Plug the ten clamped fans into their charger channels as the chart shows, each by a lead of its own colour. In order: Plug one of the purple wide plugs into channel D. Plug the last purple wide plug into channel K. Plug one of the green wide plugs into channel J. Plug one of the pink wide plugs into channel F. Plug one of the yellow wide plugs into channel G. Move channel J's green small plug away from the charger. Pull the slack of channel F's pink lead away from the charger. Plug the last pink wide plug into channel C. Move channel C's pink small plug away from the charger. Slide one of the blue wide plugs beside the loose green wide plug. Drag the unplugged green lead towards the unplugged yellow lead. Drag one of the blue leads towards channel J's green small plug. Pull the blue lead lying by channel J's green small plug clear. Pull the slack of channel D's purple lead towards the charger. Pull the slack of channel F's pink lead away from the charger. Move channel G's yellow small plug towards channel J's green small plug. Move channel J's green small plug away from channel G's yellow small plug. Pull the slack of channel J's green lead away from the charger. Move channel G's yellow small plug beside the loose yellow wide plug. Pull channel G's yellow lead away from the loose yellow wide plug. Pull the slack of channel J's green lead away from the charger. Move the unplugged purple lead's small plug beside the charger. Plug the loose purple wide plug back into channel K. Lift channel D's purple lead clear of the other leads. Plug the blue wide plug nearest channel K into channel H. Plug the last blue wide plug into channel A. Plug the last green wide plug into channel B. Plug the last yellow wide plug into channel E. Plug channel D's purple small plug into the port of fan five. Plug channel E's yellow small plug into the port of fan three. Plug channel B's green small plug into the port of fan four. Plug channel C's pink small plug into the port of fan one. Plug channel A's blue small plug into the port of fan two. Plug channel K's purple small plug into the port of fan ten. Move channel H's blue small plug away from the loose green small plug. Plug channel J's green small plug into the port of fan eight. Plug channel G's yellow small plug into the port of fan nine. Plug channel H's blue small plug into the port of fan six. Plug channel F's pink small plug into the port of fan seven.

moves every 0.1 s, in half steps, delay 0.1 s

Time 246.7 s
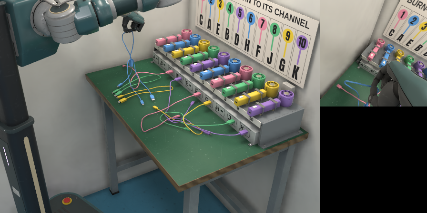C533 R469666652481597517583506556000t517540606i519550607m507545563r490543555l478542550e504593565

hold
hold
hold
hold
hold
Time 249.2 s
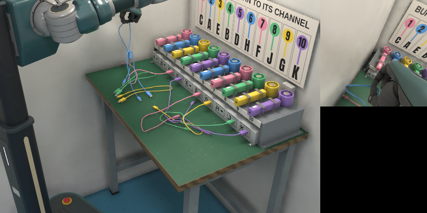C533 R465662667479596520583506556000t517540606i519550607m507545563r490543555l478542550e498593576

hold
hold
hold
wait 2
R484514496502520501500
R471530494507540504500e477514536
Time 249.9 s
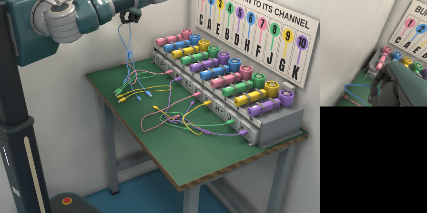C533 R465662667479596520582506556000t517540606i519550607m507545563r490543555l478542550e498593576

R463540495510550505500t502511494i502490494
R465536496509552503500t502510494i502491494
R467536495509548503500
R469536495509544502500
R474536495509538502500
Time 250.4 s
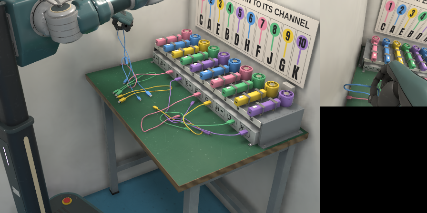C533 R458670666486593534598507520000t517540606i519550607m507545563r490543555l478542550e491599586

R476534497508532500500
R478534496506528500500
R480534496506528500500
R493534498504526501500
R504534499502522499500
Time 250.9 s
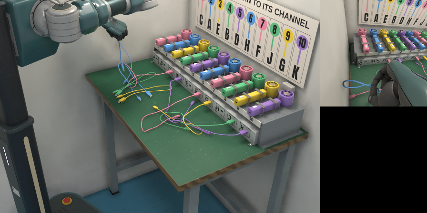C533 R453679666497590543599507491000t517540606i519550607m507545563r490543555l478542550e484607594

R517528501500516500500
R522526504500512500500
R526524505500510500500
R526524505498510501500
R526522505498510501500
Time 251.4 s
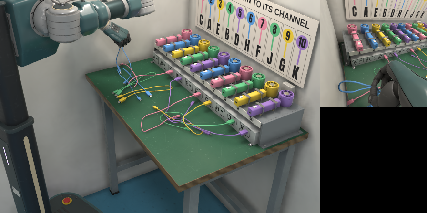C533 R457686666503590543597508478000t517540606i519550607m507545563r490543555l478542550e482613595

R526524505498510501500
R526524503498510501500
R524524503496510501500
R524524503496510501500
R524526503496508501500
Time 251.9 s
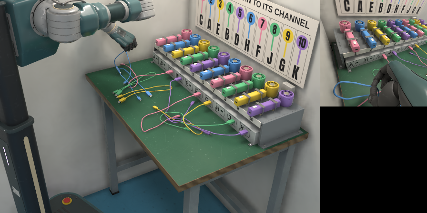C533 R464693667506591541595508469000t517540606i519550607m507545563r490543555l478542550e482617595

R526526503496508499500
R524522503496508499500
R513514502496506501500
hold
hold
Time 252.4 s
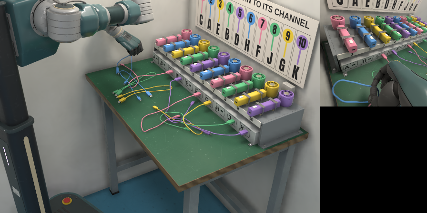C533 R471700668508593537592507462000t517540606i519550607m507545563r490543555l478542550e481621595

R498498499
hold
hold
R500498500
hold
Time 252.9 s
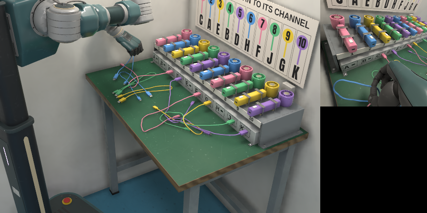C533 R471700668508593536592507461000t517540606i519550607m507545563r490543555l478542550e481621595

hold
hold
hold
R482486489502498499500
R467472481501498498500
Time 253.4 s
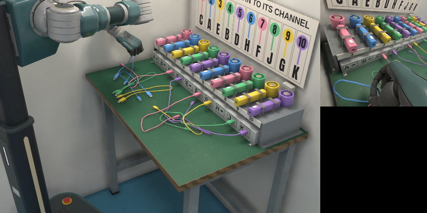C533 R471699668508593536592507461000t517540606i519550607m507545563r490543555l478542550e481621595

R458464477501496498500
R458466477
R460466477
R462466478500498500500
R465464479
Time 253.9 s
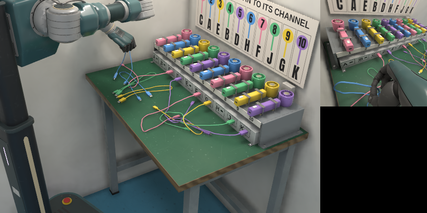C533 R463692664508592538593507464000t517540606i519550607m507545563r490543555l478542550e482616595

R468464478
R469464480
R472460483
R480454489
R490450495
